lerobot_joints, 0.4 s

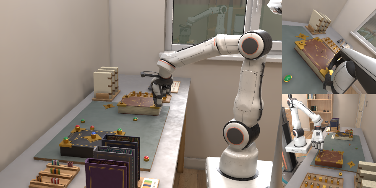R joints 32 -9 123 -53 50 55, 437 -332 863, 2 -4 -100, 25 -97 4, 8, tips 24 45 155, 25 84 158, 10 63 90, -15 61 80, -32 59 73. Torso joints 301. Base. Camera 297 1259 1423, 13 -95 -30, -99 -14 1
{"j1.pos": 32.0, "j2.pos": -9.1, "j3.pos": 122.6, "j4.pos": -52.6, "j5.pos": 49.9, "j6.pos": 54.7, "grip.pos": 6, "thumb_x.pos": 24.2, "thumb_y.pos": 44.8, "thumb_z.pos": 155.1, "index_x.pos": 25.3, "index_y.pos": 84.2, "index_z.pos": 157.6, "middle_x.pos": 9.6, "middle_y.pos": 63.1, "middle_z.pos": 90.2, "ring_x.pos": -14.5, "ring_y.pos": 60.7, "ring_z.pos": 80.4, "little_x.pos": -32.3, "little_y.pos": 59.4, "little_z.pos": 73.2, "t1.pos": 300.5, "forward.pos": 0.0, "left.pos": 0.0, "turn_left.pos": 0.0}

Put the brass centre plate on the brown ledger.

{"j1.pos": 32.0, "j2.pos": -9.5, "j3.pos": 121.5, "j4.pos": -52.1, "j5.pos": 51.2, "j6.pos": 53.0, "grip.pos": 11, "thumb_x.pos": 24.3, "thumb_y.pos": 39.7, "thumb_z.pos": 154.7, "index_x.pos": 23.9, "index_y.pos": 93.8, "index_z.pos": 156.7, "middle_x.pos": 8.5, "middle_y.pos": 61.5, "middle_z.pos": 103.0, "ring_x.pos": -14.4, "ring_y.pos": 57.8, "ring_z.pos": 89.7, "little_x.pos": -30.8, "little_y.pos": 57.2, "little_z.pos": 79.3, "t1.pos": 300.6, "forward.pos": -0.1, "left.pos": -0.2, "turn_left.pos": 0.0}
